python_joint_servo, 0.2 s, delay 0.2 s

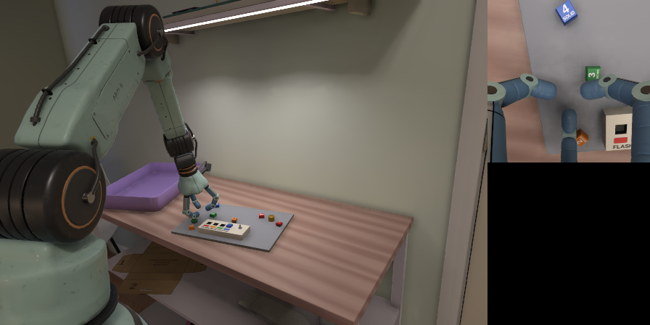R joints -29 41 100 -27 21 166, 484 253 31, 23 1 -97, -39 -91 -11, 30, tips 0 -23 132, 19 11 133, -21 13 134. Torso joints 269. Base. Camera -174 -452 476, 75 59 -29, 60 -80 -7
arm.servo_j([-0.499, 0.723, 1.750, -0.476, 0.366, 2.904])
arm.gripper.move(0.030)
arm.move_thumb(0.000, -0.023, 0.132)
arm.move_index(0.019, 0.011, 0.133)
arm.move_middle(-0.021, 0.013, 0.134)
torso.move(0.269)
base.move(0.000, 0.000, 0.000)

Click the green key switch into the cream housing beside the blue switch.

arm.servo_j([-0.495, 0.691, 1.707, -0.245, 0.533, 2.678])
arm.gripper.move(0.023)
arm.move_thumb(0.000, -0.019, 0.131)
arm.move_index(0.016, 0.009, 0.131)
arm.move_middle(-0.016, 0.009, 0.131)
